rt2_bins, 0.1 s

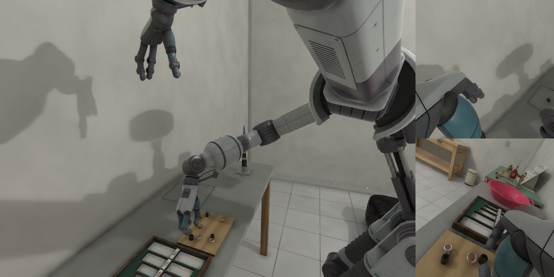R 517 367 48, -15 1 -99, -24 97 5, 18, tips 24 31 133, 25 85 135, 9 54 93. L 544 425 638, 0 0 -100, -100 0 0, 119, tips 21 14 152, 30 -130 154, 6 -130 154. Camera -7 860 622, 63 -73 -28, -77 -64 -5

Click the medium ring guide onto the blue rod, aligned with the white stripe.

0 128 131 123 128 128 128 220 128 128 128 128 128 128 128 128 128 128 128 128 128 128 128 0 128 128 128 128 128 128 128 128 128
